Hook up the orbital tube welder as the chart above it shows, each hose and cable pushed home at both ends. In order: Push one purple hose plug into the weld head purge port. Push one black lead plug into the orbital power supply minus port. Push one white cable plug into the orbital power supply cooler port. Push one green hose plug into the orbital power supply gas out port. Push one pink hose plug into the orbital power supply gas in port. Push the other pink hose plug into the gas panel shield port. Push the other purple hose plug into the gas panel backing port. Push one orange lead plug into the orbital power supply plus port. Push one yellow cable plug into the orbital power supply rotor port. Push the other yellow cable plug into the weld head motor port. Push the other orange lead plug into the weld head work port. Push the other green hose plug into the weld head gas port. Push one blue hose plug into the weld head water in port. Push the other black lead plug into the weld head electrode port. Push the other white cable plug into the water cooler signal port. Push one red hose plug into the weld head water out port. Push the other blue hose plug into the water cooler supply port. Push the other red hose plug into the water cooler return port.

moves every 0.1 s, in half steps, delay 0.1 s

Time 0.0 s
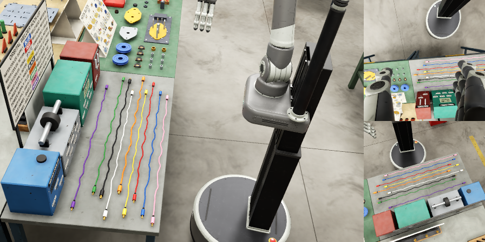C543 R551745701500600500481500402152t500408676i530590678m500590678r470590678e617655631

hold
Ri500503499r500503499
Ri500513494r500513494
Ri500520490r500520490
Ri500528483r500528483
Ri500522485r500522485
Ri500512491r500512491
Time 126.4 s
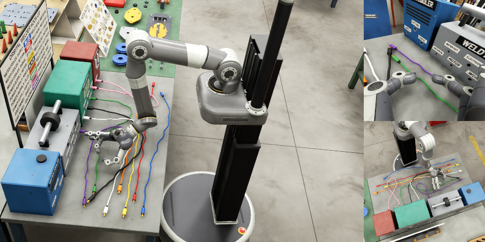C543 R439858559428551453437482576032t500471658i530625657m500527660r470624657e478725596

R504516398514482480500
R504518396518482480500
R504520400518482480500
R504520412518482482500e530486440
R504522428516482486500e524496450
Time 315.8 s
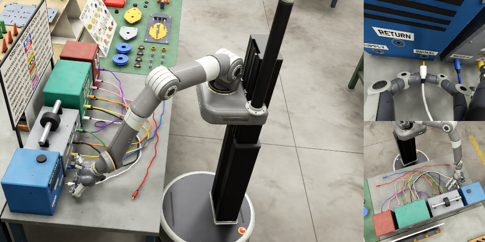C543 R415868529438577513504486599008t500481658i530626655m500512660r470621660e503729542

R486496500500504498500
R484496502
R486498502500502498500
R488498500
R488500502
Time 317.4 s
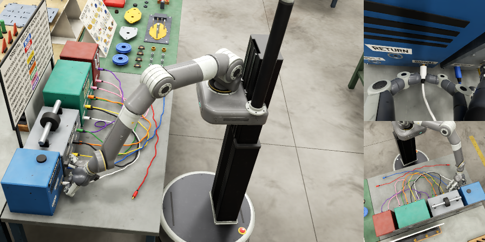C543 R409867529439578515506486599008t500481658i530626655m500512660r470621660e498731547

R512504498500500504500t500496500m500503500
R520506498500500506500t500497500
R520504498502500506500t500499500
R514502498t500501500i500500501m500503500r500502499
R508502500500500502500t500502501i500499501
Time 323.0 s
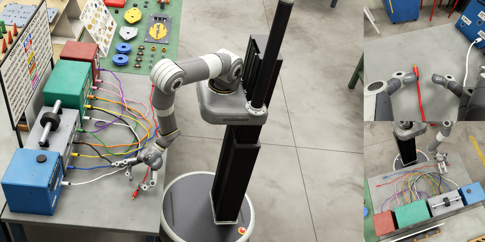C543 R483864532453571448418485555032t500471658i530625657m500527660r470625657e507720541

R514514502504490496500
R506508500502496498500
hold
hold
R492506492500498500500t500504500m500496500
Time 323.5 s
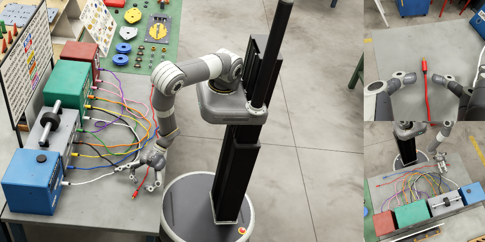C543 R487867532460575447412486546032t500471658i530625657m500527660r470625657e508721540

R488516482t500505500m500495500
R488524480500496500500m500495500
R490528482500496500500t500503500m500495500
R492524490500498500500t500503500m500495500
R496518496t500503500m500495500
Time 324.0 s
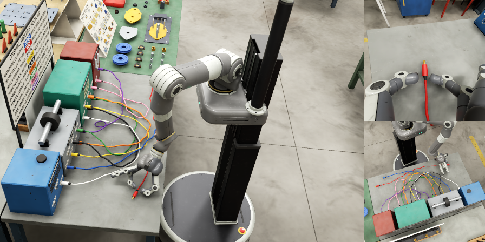C543 R485872528462575446411486544022t500476658i530625657m500521660r470625657e507725539

R500510500t500503500m500495500
Rt500503501m500499500
Rt500503501m500501500
Rt500503501
Rt500504501
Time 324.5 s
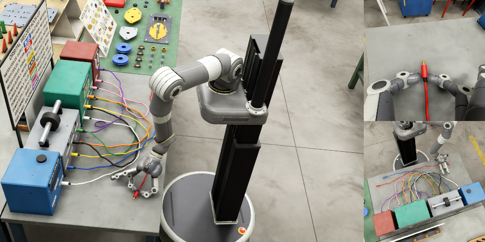C543 R485874527462575445411487544014t500480657i530625657m500517660r470625657e507727539

hold
Rt500504501
hold
Rt500503501
Rt500503501
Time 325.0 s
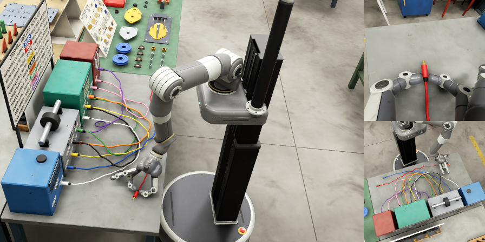C543 R485874527462575445411487544010t500485657i530625657m500518660r470625657e507727539

Rt500501499i500499501m500495498r500499501
Rt500506496i500494505m500484492r500495504
Rt500512492i500493506m500475485r500493506
Rt500514490i500492506m500474483r500493506
Rt500516490i500492506m500474483r500492506
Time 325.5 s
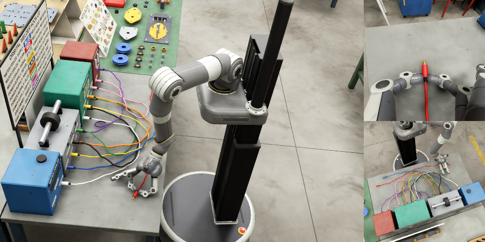C543 R485874528462575445411487544007t500485657i530620661m500516660r470621660e507727539

Ri500492506r500492506
Ri500492505r500492506
Ri500492505r500492506
Ri500509493m500474484r500507494
Ri500515489r500513488
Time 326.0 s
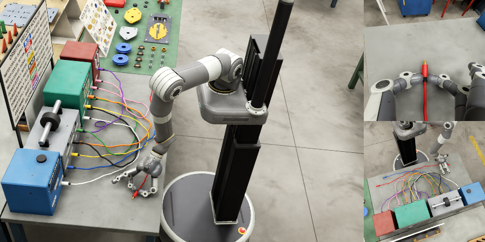C543 R485874528461575446411486544007t500485658i530608669m500516659r470617664e507727539

Ri500515489r500514487
Rt500516489i500509492r500509492
Ri500505496r500500501
Rr500496505
Rr500495505
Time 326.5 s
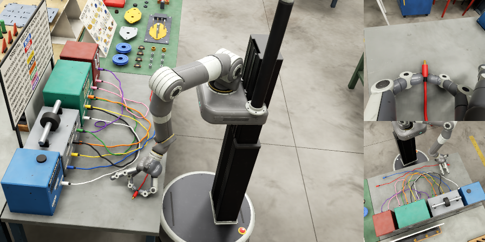C543 R485874528462575446411486544007t500486658i530625657m500516660r470630652e507727539

hold
hold
hold
R498488500e510488496
R498468502e514470500
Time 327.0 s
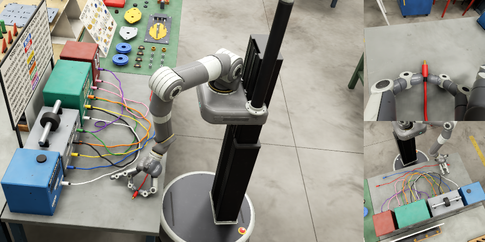C543 R485874528462575445411487544007t500486658i530626656m500516660r470624658e507727539

R498436504498506502500e516440510
R496412508494514504500e520422516
R490412514490522508500e518432518
R484422518488530514500e512452518
R478436522486532516500e504470514
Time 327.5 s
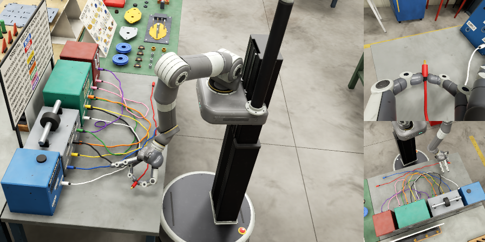C543 R483857530454571447416486553007t500485658i530626656m500516660r470624658e511711542

R474446528486532514500e502482510
R468456530490534514500e502486506
R462462534492536514500e504488502
R456470536494538510500
R450478538498538506500
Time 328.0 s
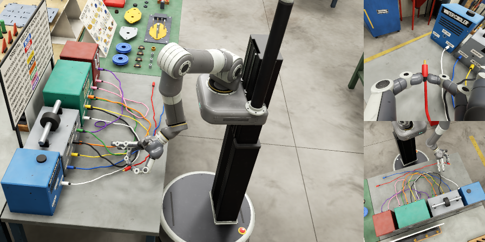C543 R474842538431559459439483578007t500485658i530626656m500516660r470624658e513705545

R444484538500538500500
R440490538502538496500
R436500538504536490500
R434506536504534486500
R432510536502534482500
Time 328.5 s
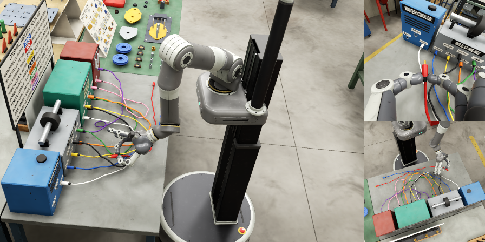C543 R458838549421560486470483594007t500485658i530626656m500516660r470624658e513698550

R430516534502532480500
R426522532500532478500
R420530528500530478500
R412538526500524484500
R410544520498516490500
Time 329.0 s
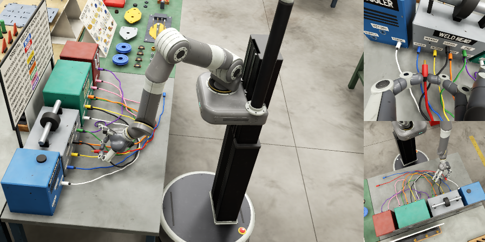C543 R438844558433574509497485599007t500485658i530626656m500516660r470624658e509698555

R418544516498508494500
R430538512
R450524506
R470514502
R488506500
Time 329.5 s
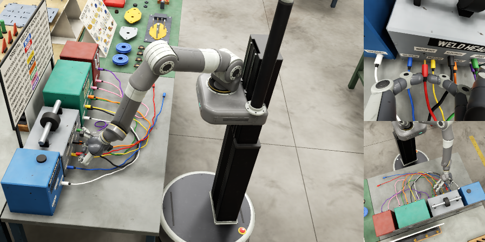C543 R417855562438577513504486599007t500485658i530626656m500516660r470624658e499711555

R496500502
hold
hold
hold
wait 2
R496500498502506498500
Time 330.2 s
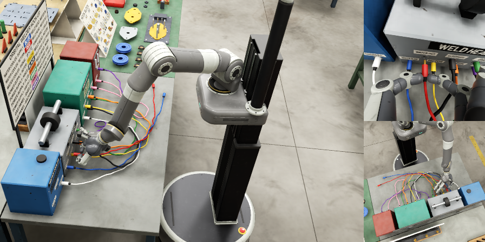C543 R416856562438577513504486599007t500485658i530626656m500516660r470624658e498712556

R492498492502512496500e534518446
R490496488500510496500e532518450
R488496494e522514468
R488498502500502498500e510512482
R490500502e504508492
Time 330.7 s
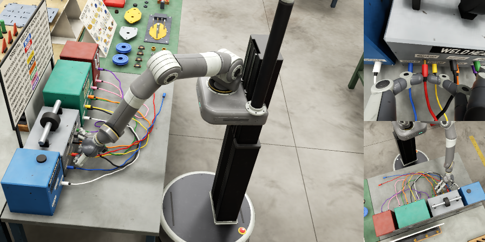C543 R413856561441579517510486599007t500485658i530626656m500516660r470624658e504715547

R490500500e500508496
R490500500e500508496
R488498500e500508496
R486500500e500508496
R488500500e500504498
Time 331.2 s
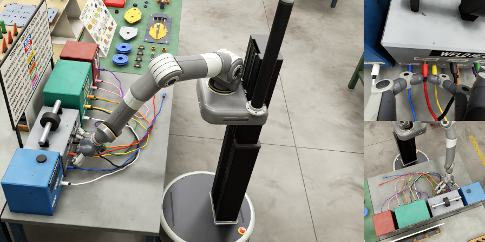C543 R412856561441579518510486598007t500485658i530626656m500516660r470624658e504717546

Re500500500
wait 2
Rt500508495m500486493r500501499
R498500500t500500501m500499500r500501500
R500500502500498502500t500498500m500501500
R504502502500498504500t500497500m500503500
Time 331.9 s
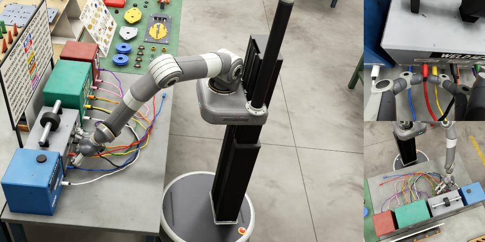C543 R411856561441579518510486598007t500485658i530626656m500516660r470624658e504718545

R512504504500498506500
R518504502500496506500t500496500m500501500
R516504502500494506500i500499501
R512504502500496506500
R506502502500498504500
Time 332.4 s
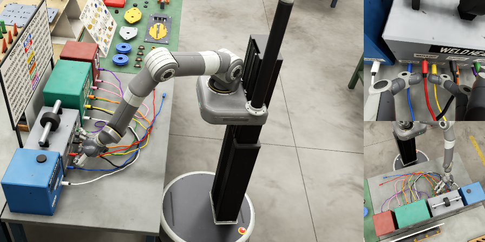C543 R414857562437576516508486599013t500481658i530626656m500518660r470624657e500715552

hold
hold
hold
R500502500t500506500m500495500
hold
Rm500495500
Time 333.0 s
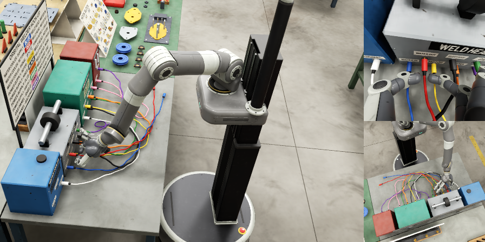C543 R415857562435575515507486599012t500481658i530625657m500517660r470624657e499715553

Rt500504500m500495500
Rt500504500m500495500
Rm500495500
R500498500t500499499m500494499
R498496500t500504497i500499501m500493496r500499501
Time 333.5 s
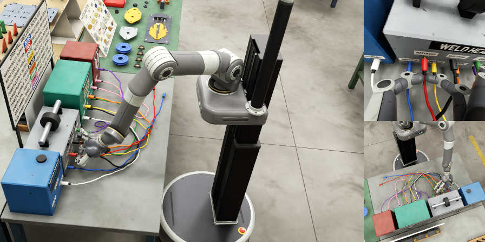C543 R415857562435575515507486599001t500487659i530625657m500511661r470624657e499715553

R494496500t500511493i500496504m500483489r500495504
R490494502t500517489i500492507m500475482r500493506
R486494502t500519487i500491507m500472479r500493506
R480494504i500492507r500492506
R476496504t500518488i500492506r500492506
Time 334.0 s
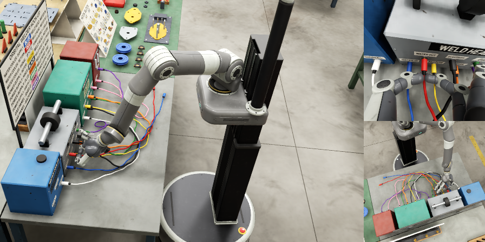C543 R415856562436575515507486599001t500487658i530618663m500510661r470619662e500714553

R470496506i500492505r500492506
R468496506i500492505r500492505
R472498506i500493504
R472496504i500492504m500472480r500497502
Ri500493504r500495503
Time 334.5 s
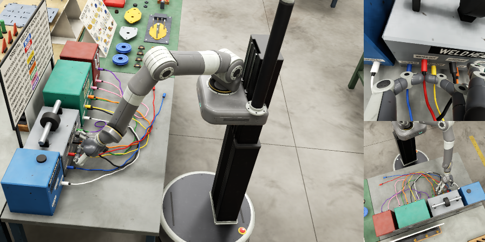C543 R413856562436575515507486599001t500487658i530606671m500511661r470606671e499715553

Ri500493503
Ri500494503r500497501
Ri500497501m500473480
R474496506t500511492i500506497m500482486r500506496
R476496506t500496497i500518489m500500495r500516489
